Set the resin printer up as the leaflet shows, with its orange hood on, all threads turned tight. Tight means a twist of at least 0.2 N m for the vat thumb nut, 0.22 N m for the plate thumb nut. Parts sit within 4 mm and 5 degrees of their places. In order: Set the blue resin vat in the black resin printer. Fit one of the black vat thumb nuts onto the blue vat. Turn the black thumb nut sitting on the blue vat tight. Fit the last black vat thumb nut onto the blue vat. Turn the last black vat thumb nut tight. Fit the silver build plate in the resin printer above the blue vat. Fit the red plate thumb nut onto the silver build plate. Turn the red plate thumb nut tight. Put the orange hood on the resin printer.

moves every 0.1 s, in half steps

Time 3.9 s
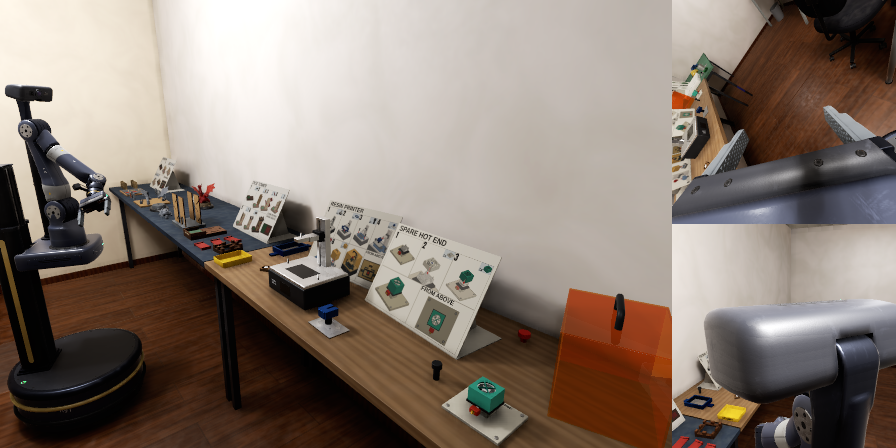C516 R245608655532555423408538489110e166518704

hold
B501495500
B505483500
B509468500
B512457499
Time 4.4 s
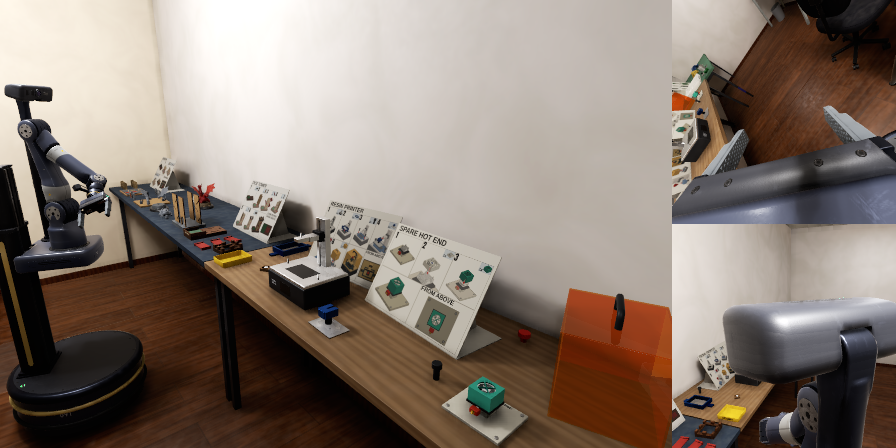C516 R251608647532555423408538489110e170518698

B514452499
B514453500
B511461500
B507473500
B503489500
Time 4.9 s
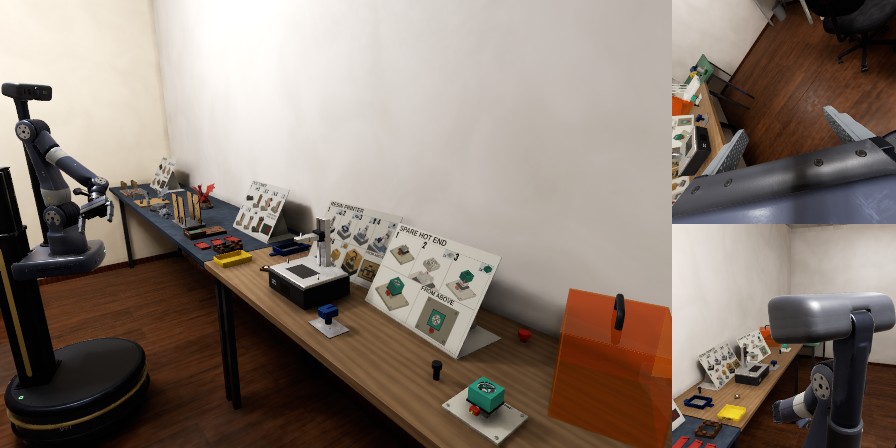C516 R263609629532555423408538489110e183518679

B503496500
B507493500
B512486500
B516480499
B520475499
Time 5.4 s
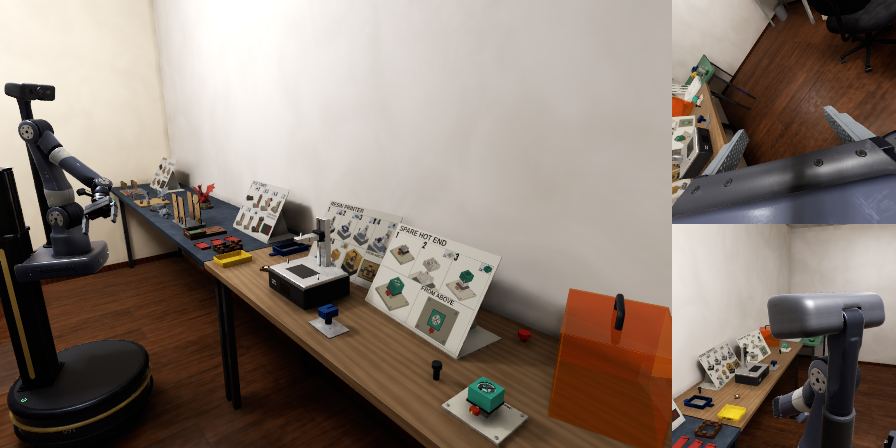C516 R270608625532555423408538489110e189518675

B525470500
B529466500
B532461500
B535458500
B538454499
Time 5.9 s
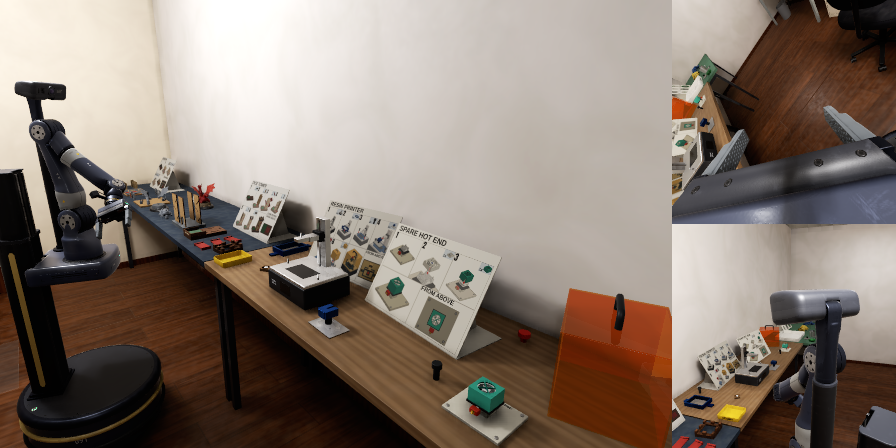C516 R293608610532555423408538489110e211518661

B541451499
B542449500
B544447500
B545445499
B544446499
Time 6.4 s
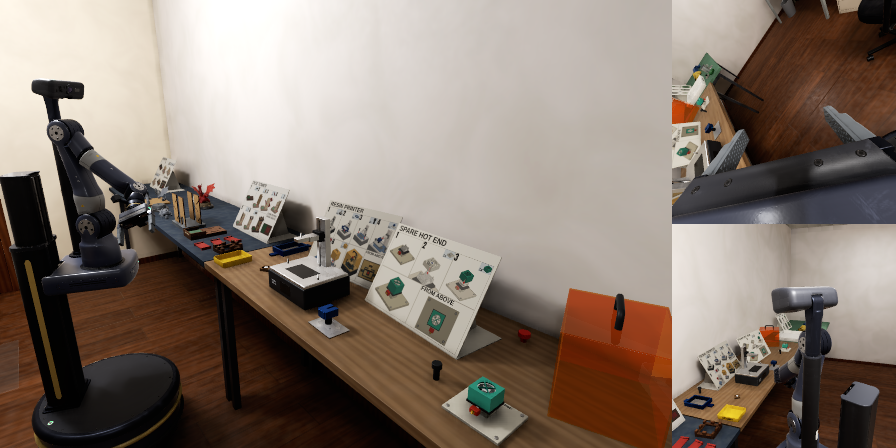C516 R325608589532555423408538490110e242518641

B545445500
B545447500
R500500500 B544448499
B542449499
B540451500
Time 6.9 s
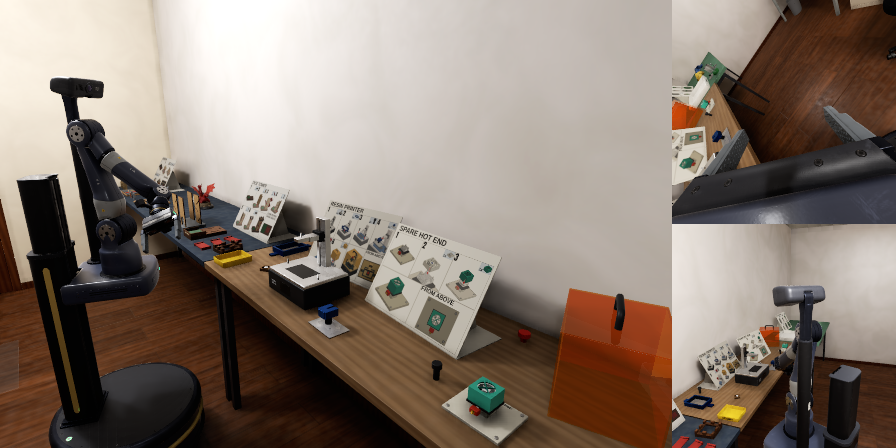C516 R357609569531555423408538490110e274518620

B536456500
B534459500
B531463499
B527467499
B523472500
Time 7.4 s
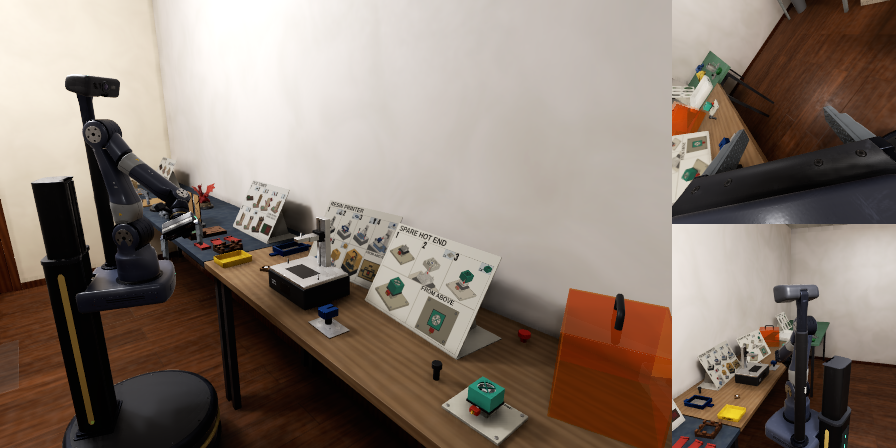C516 R379609554531555423408538490110e298518605

B519478500
B514483500
B509488500
B505494500
B505496500
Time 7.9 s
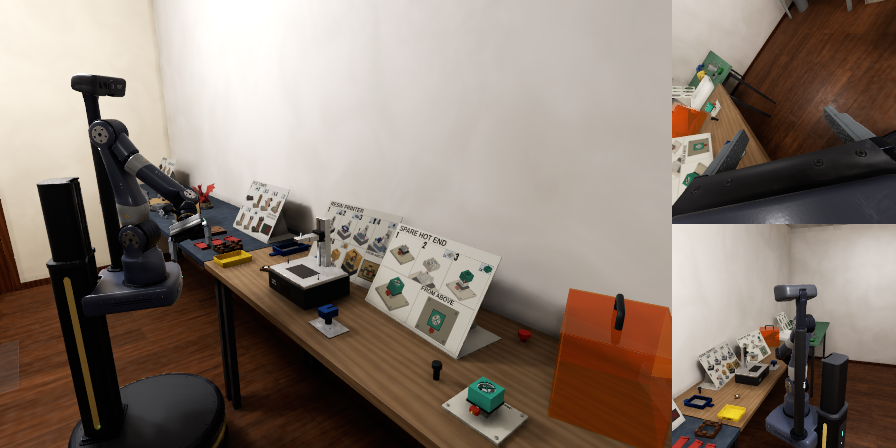C516 R387608549531555423408538490110e307518599

B514491500
B526483499
B537477499
B543473500
B546471500
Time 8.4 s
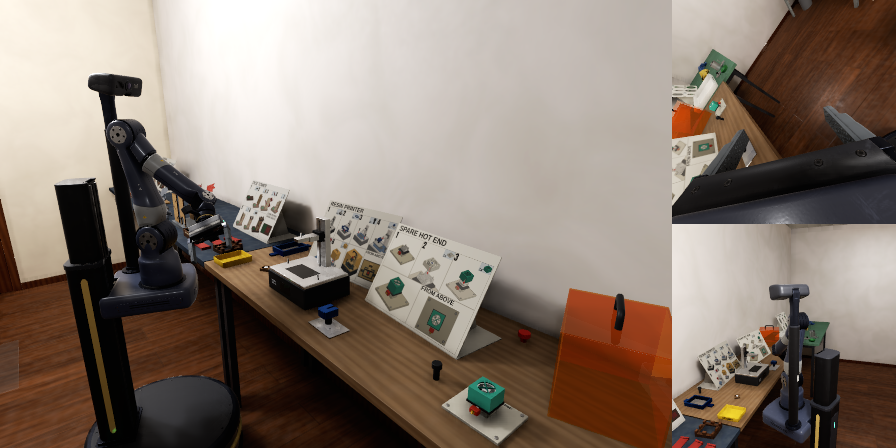C516 R407608544531555423408538490110e325518594

B543472499
B536477499
B524485500
B512492500
hold
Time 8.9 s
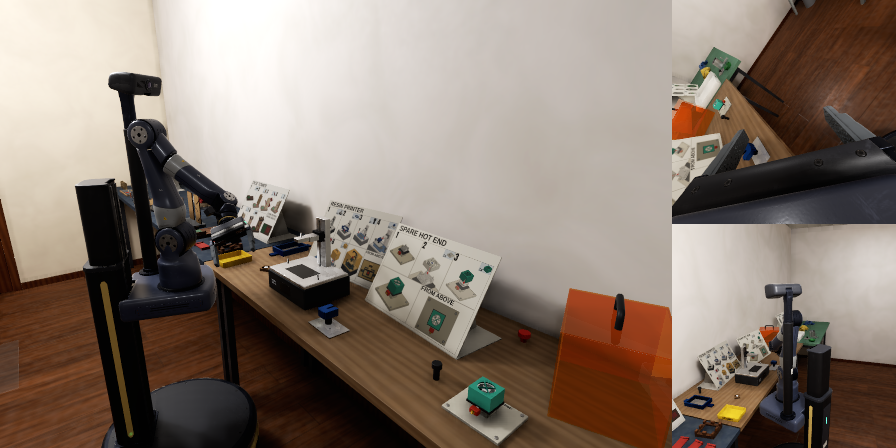C516 R423609539531555422408538490110e344518589

hold
hold
hold
R502504526506500498500
R502510558516502497500
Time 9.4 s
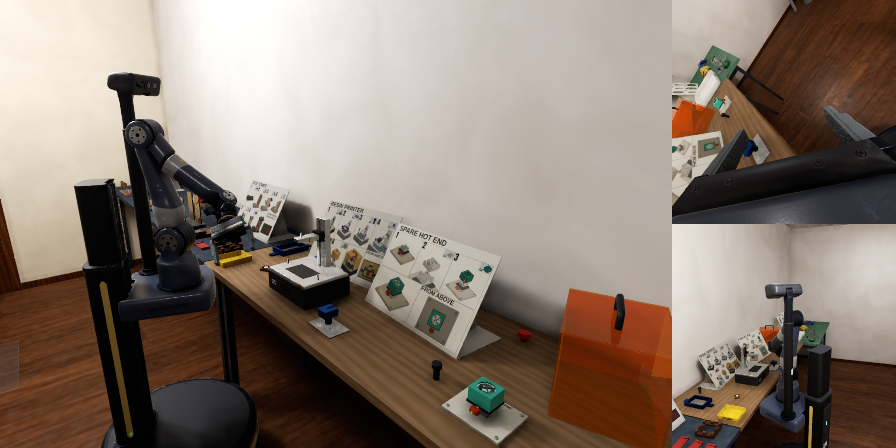C516 R423609543531557424408539492110e343518588

R501518584538502500500
R501526604562500504500
R503526608576500505500
R505522609584500503500
R507518613580500503500
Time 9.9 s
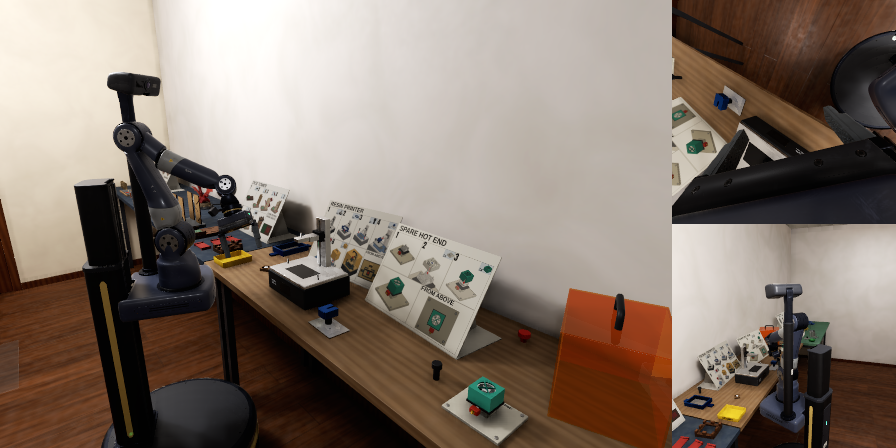C516 R423615571528592472407533517110e333520588

R506516623574502501500
R506514621554508501500
R507514615534512502500
R505518615524514502500
R505518613522516501500
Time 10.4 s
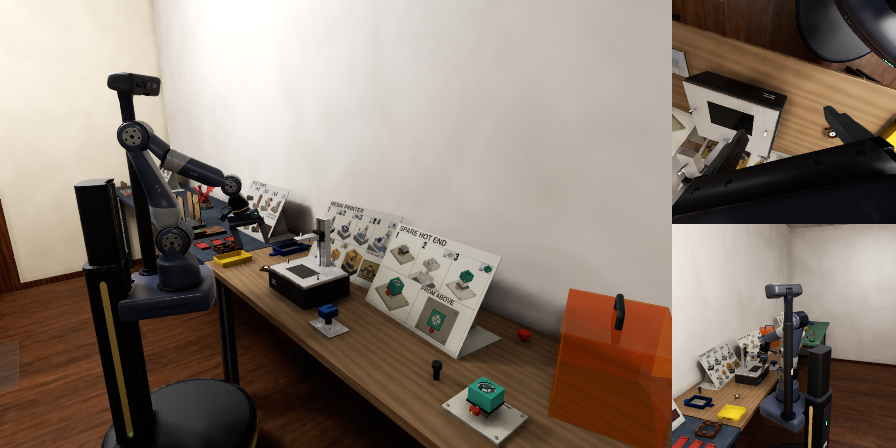C516 R424620603526596505410523537110e338519584

R505518611520516503500
R505518613518516505500
R505518613518518505500
R505520609518518505500
R505520611518516507500
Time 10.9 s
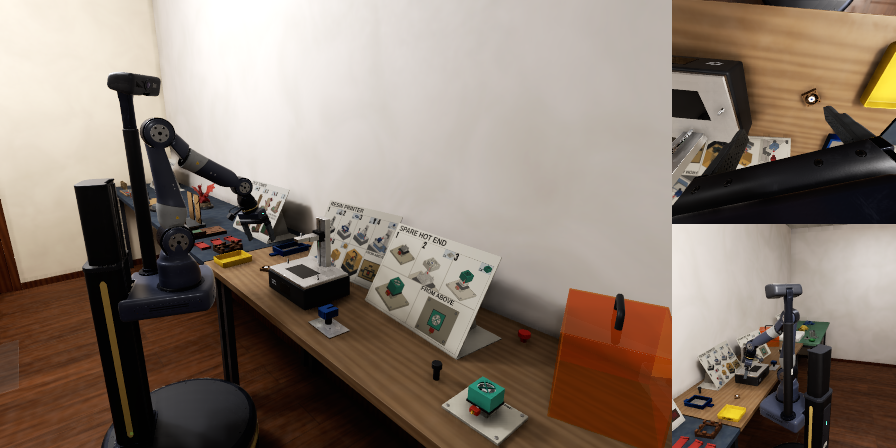C516 R425625631525596514416514552110e354517586

R505522611516516507500
R505522609514516507500
R507524611514516507500
R507526611512516505500
R509526609510516505500
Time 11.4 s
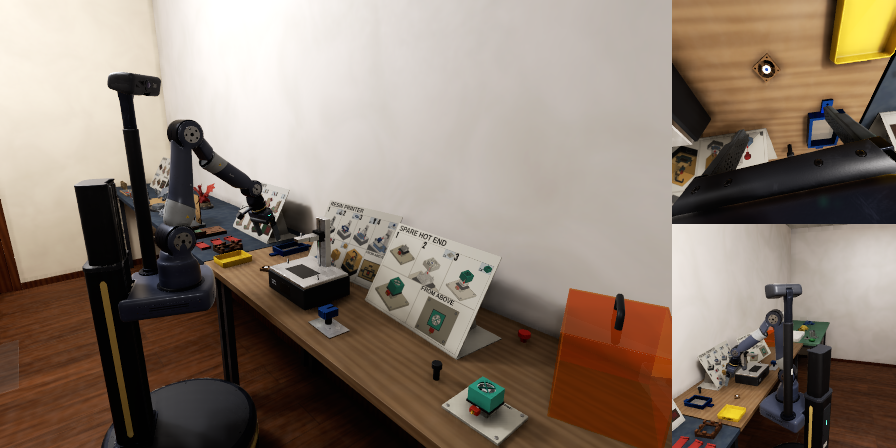C516 R427632664522595522425502566110e371519602

R509528603506514502500
R511532601502516498500
R513538603502516494500
R515540601505514492500
R516544587506510494500
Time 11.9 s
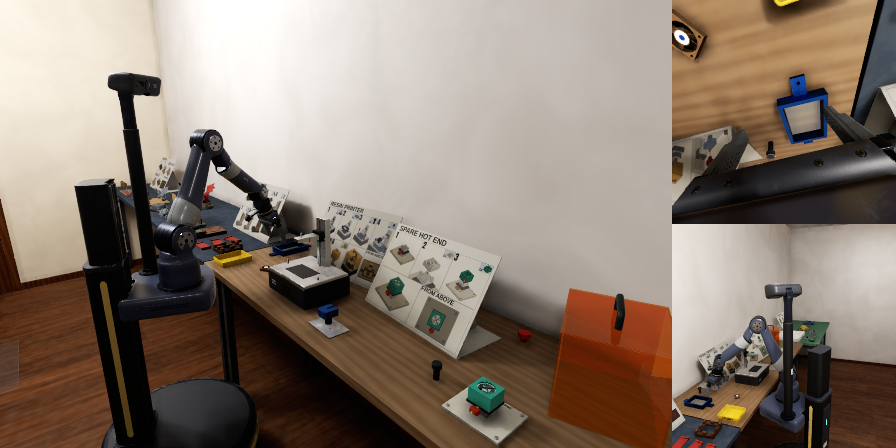C516 R430642692528594521435502576110e381528625

R515546571508506497500
R515542551
R510534527504500500500
R507518509
hold
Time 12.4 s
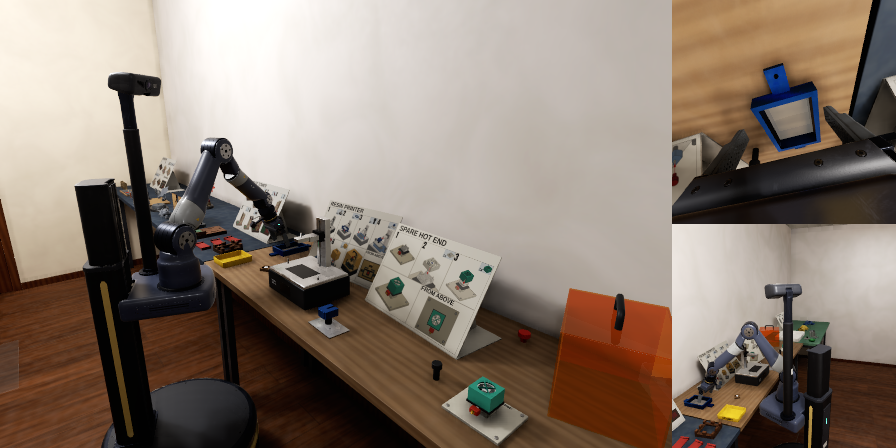C516 R433651702529593524437500577110e386536636

R500500498
hold
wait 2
R500496498
hold
R498496496
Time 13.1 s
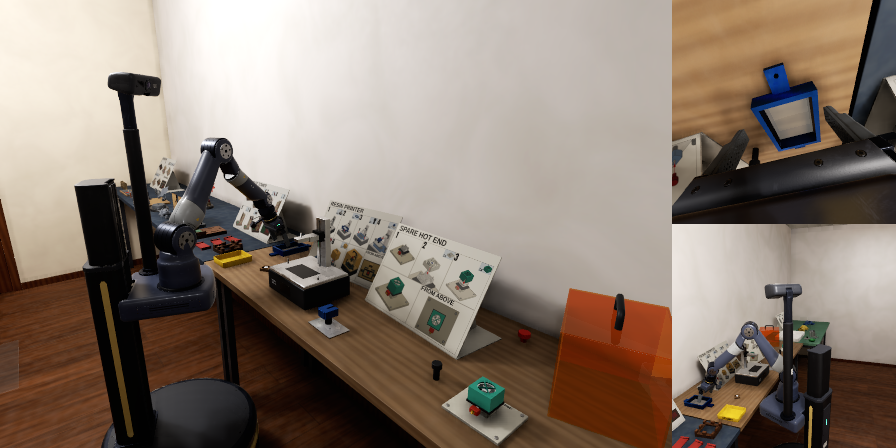C516 R433651702529593524436500577110e387536636

hold
hold
hold
R498518506500502500500
R495536510
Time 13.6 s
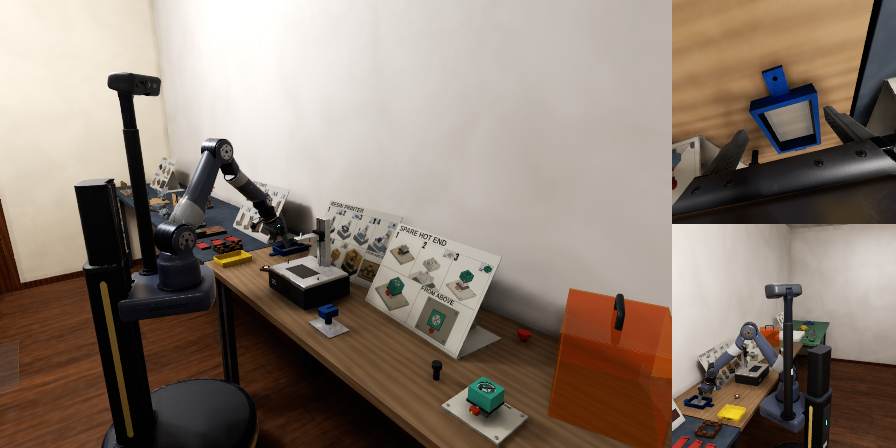C516 R433654703529593523437500578110e387537637

R499540510
R505536508
R508530507
R508522505
R506512500
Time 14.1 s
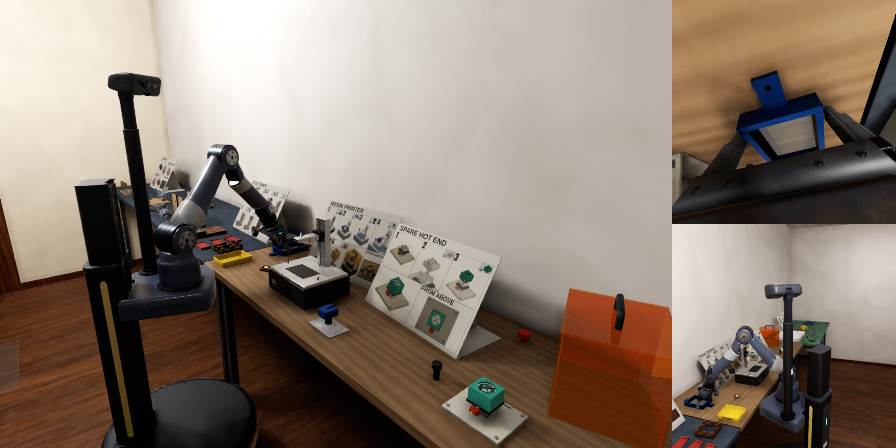C516 R434662705529593523437500578110e390543643

hold
hold
R498498498500500500460
R498498498500500500460
R498498498500500500460
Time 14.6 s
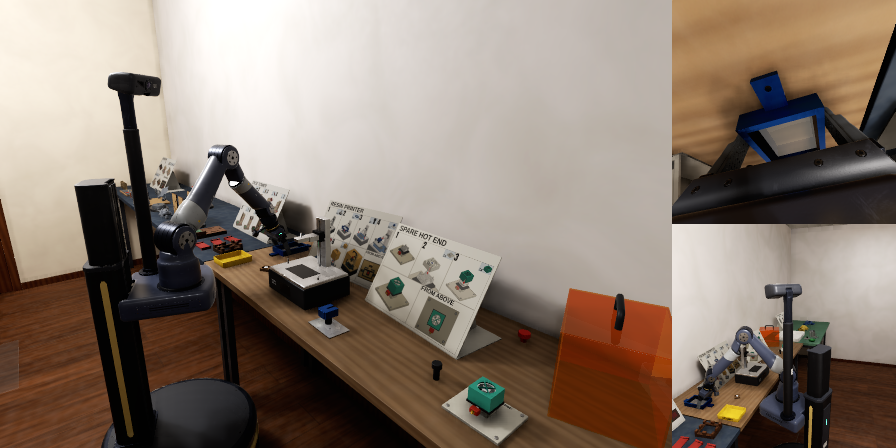C516 R434663705529593523437500578100e390543643

R500498498500500500460
R500498498500500500490
R500498498500502500490
R500498498500502500490
hold
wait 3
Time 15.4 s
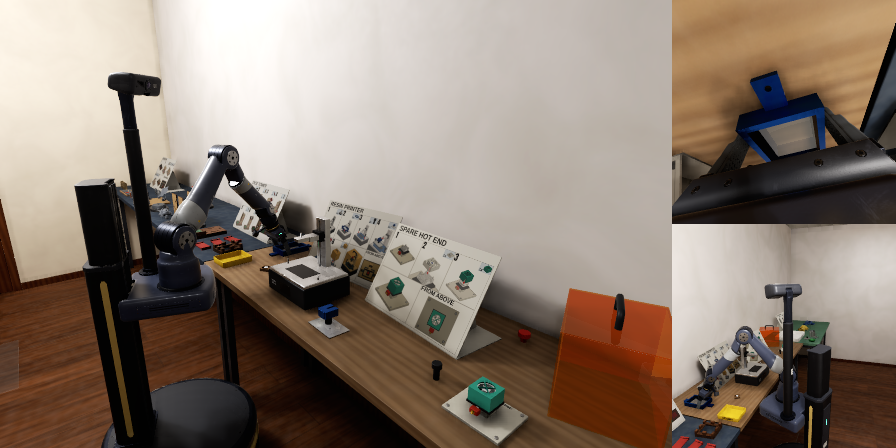C516 R434663705529593523438500578100e390543643

R498468498
R496436494500504500500
R493412480502514502500
R488406461500522504500
R484410443500528506500
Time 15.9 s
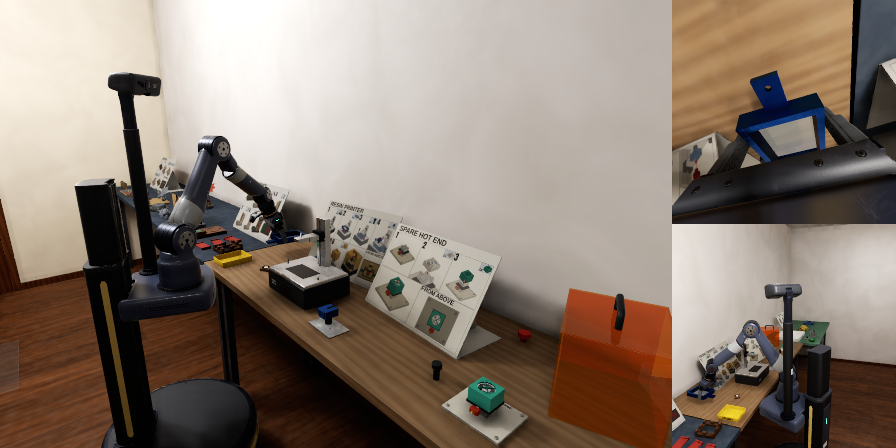C516 R432644699529594519448499586100e385534634

R480424431500530506500
R479436422500530506500
R477442418500532506500
R477452416498532504500
R479458416498532504500
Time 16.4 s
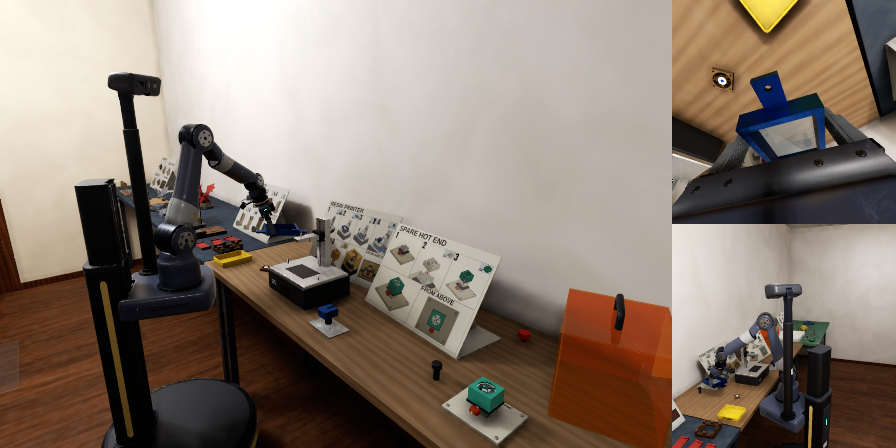C516 R427628678528596509476498597100e375523616

R481464417498532502500
R483470419498532502500
R483472419498532502500
R485474417498532502500
R485478417496532500500
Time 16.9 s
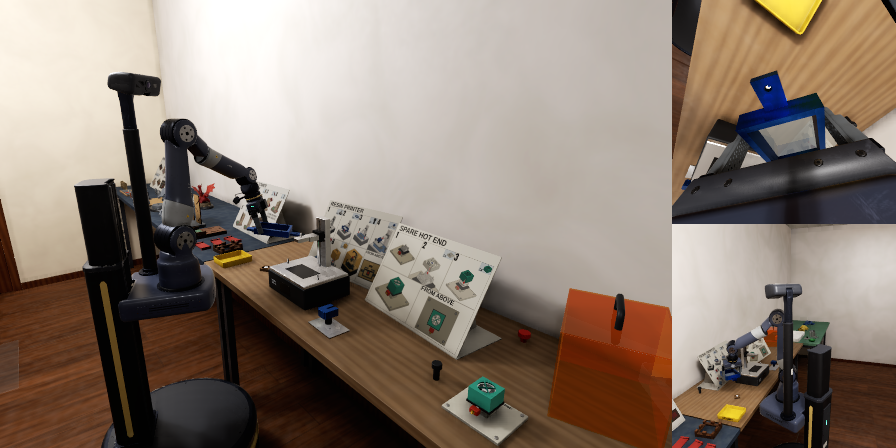C516 R422621656526597499507499600100e366518600

R487480417496534498500
R489482415498534498500
R491486415498532498500
R494488411496532498500
R498490412496532498500
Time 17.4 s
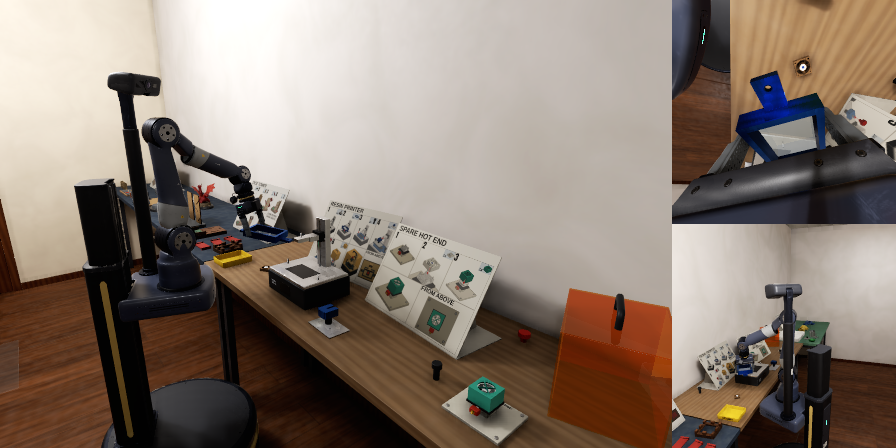C516 R420617632525596489538501593100e357517587

R502492408496532496500
R506496406494532494500
R514502403494534494500
R526506403494532494500
R540514408496532494500
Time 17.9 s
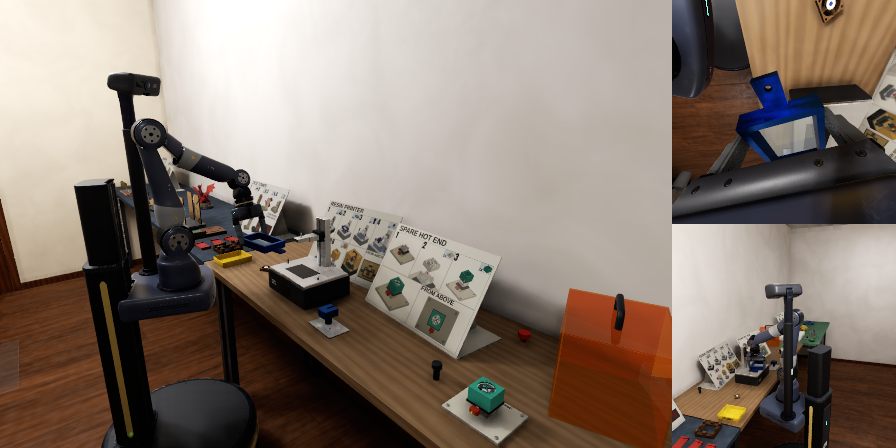C516 R423618609524595479562502579100e349517582

R557520420497530492500
R576528443495526492500
R590530470494522494500
R590528500496514496500
R585524520
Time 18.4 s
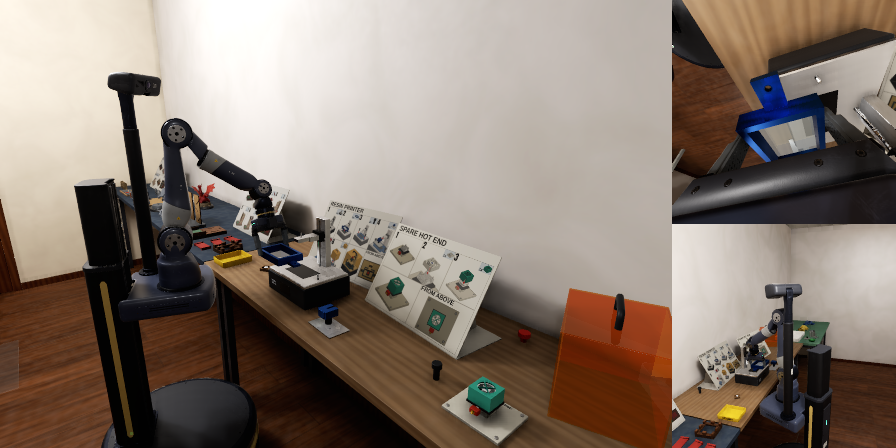C516 R445626598522593471578501562100e368517592

R569518524
R551512519
R527506510
R510500503
hold
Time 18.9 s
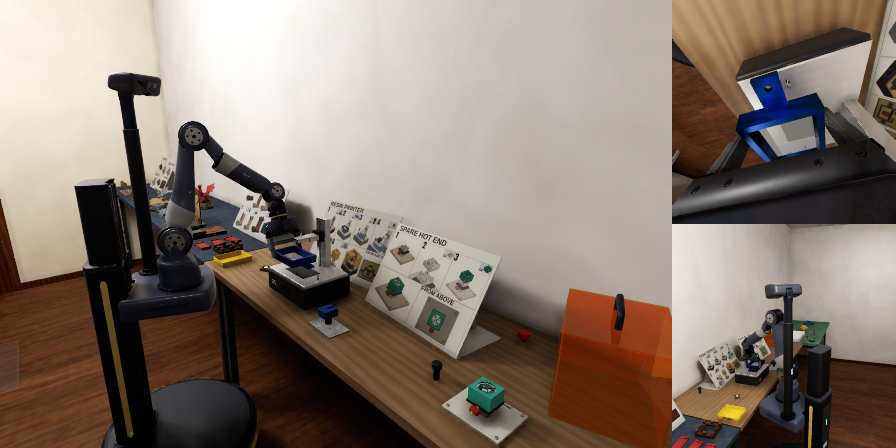C516 R455629602523593471578500563100e380520596

hold
R514504495498500498500
R531508490
R537510490
R533510492498502498500
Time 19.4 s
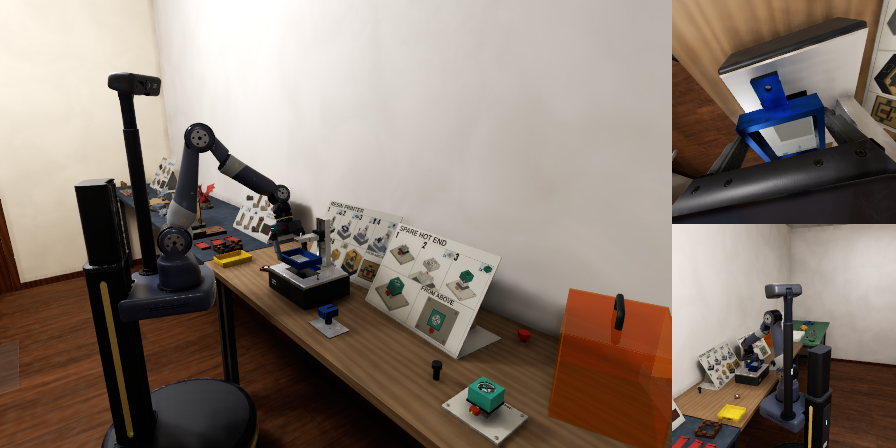C516 R461631600523593471578500562100e385521597

R520512493
R506510496
R500510500
R498512500
R498514498
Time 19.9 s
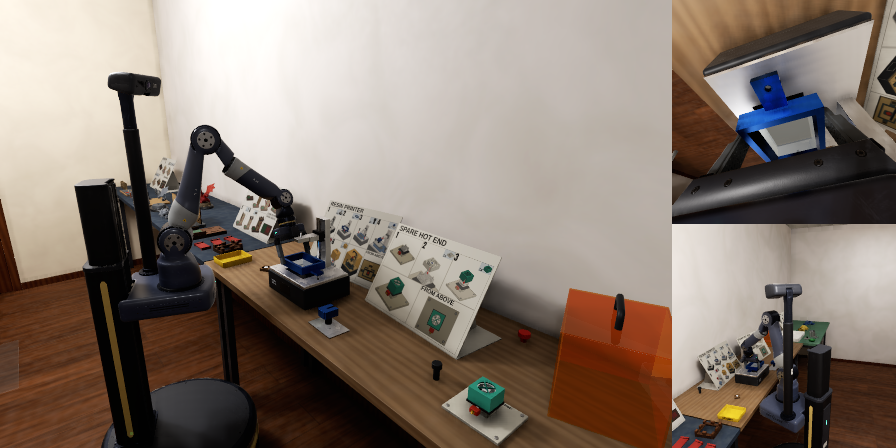C516 R463635600523593470578500562100e390523598

R498514498
R500516498
R500514498
R500510498
R500508498
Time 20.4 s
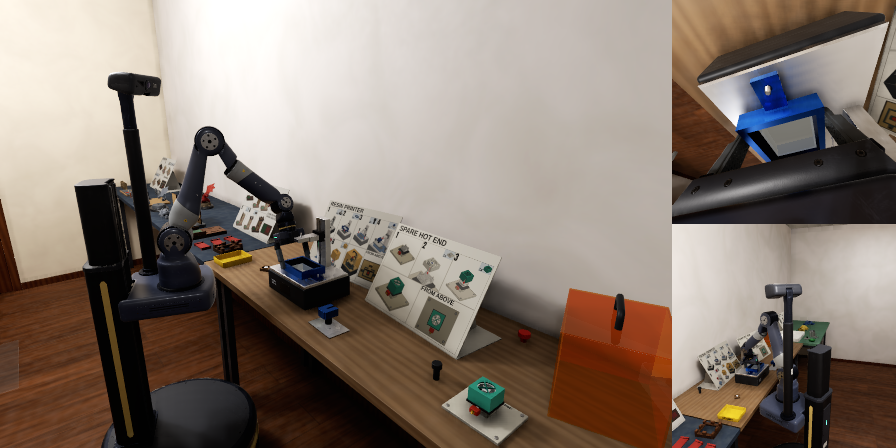C516 R462640600523593470579500562100e392524599

R500502498
hold
hold
R500500498500500500510
hold
hold
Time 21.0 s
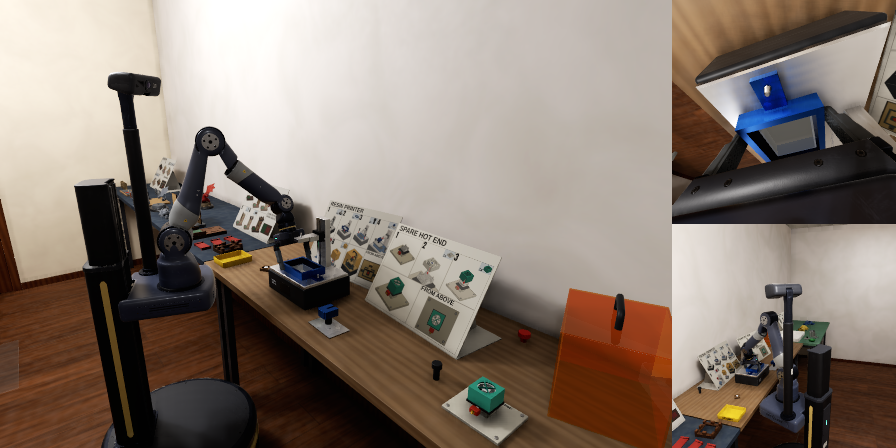C516 R463640600523593470579500562110e393524599

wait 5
R498500500
hold
hold
hold
R493474508
R485446517500496500500
R478428527498484504500
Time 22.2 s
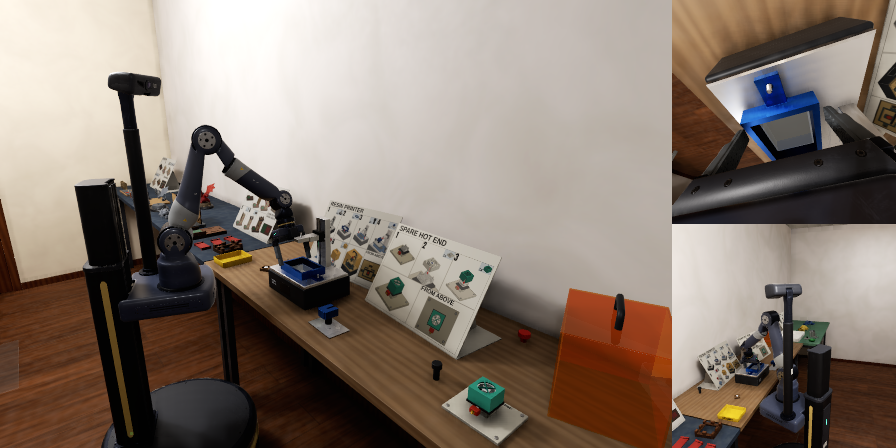C516 R461634602524593470578500563110e388522598

R476424536497468508492
R472430556503450508500
R469440576511436509481
R470460588520430505500
R474478597524426502483
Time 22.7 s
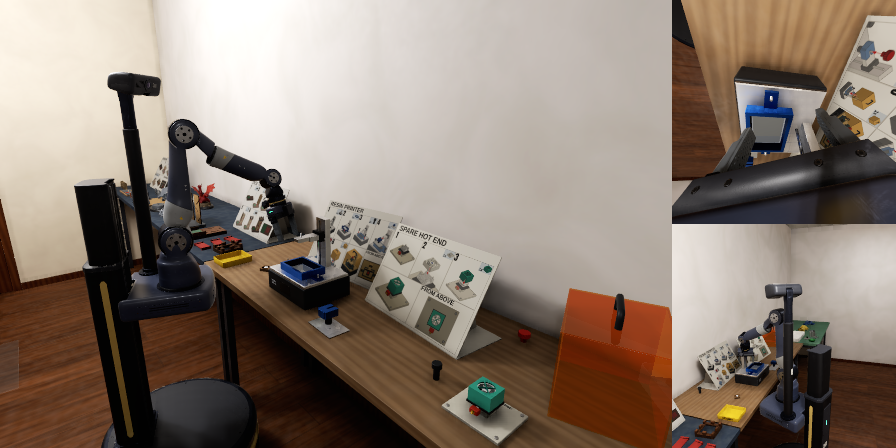C516 R453617619528595490539498592088e371518594

R479492603520420499500
R485500603512418497483
R492508600500420494500
R496512600491418489483
R500516598487416487500
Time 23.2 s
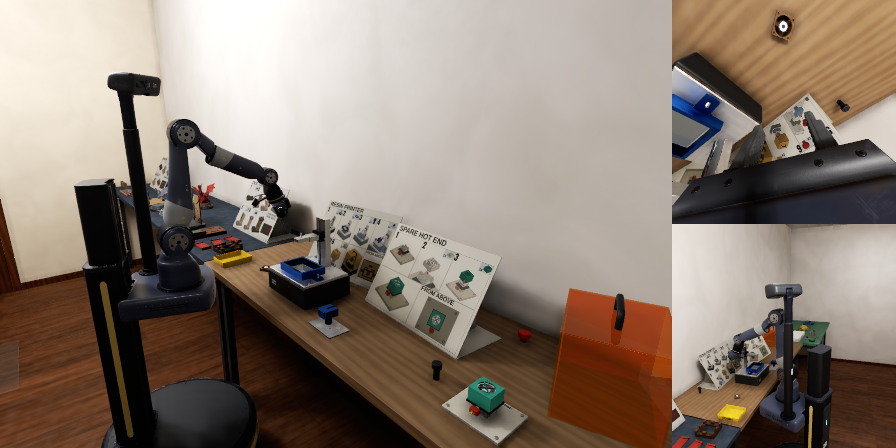C516 R449618647528595517463494593054e372518597

R506514597485416485494
R512514593483418485500
R514516595483418483500
R518516595485418481500
R522516594483418481500
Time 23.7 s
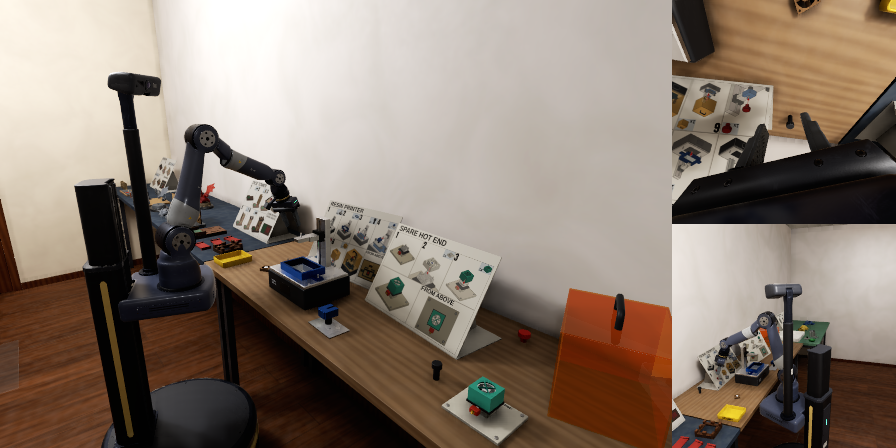C516 R452622674526594523409516538048e383523611

R528520590477420480500
R532524588469422480500
R533528578453430483500
R536532568437438486500
R540538557431446489500
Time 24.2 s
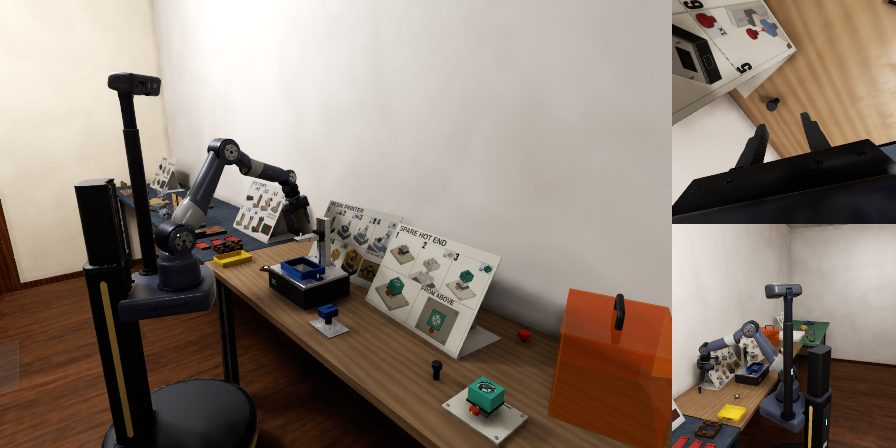C516 R461629697528596504412527461048e396539634

R543542545432454494500
R542552533444460498500
R541562519458466503500
R534554502476478502500
R520540495492492499500
